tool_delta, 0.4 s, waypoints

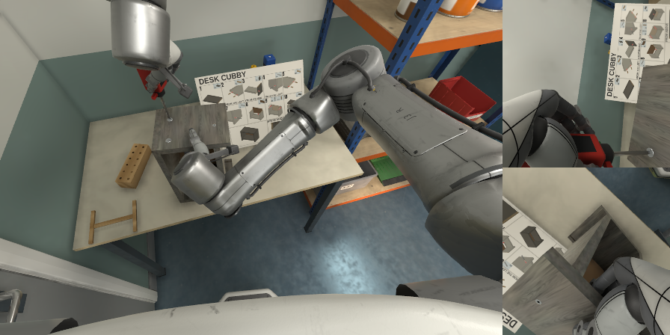R -158 484 428, -35 0 94, 0 100 0, 11, tips 16 35 134, 26 62 137, 6 63 136, -12 63 132. L -223 345 481, -55 81 21, -31 3 -95, 35, tips 14 -25 133, 26 -76 136, 6 -76 135, -12 -75 131. Base. Head -5 56. Camera 1574, 0 83 56, 100 0 0

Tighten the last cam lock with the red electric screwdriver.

R501500502501499500489t509556462i491461476m500483491r501490496 L498501503501501502485t507448476i496533486m500515495r500509497 B500500500
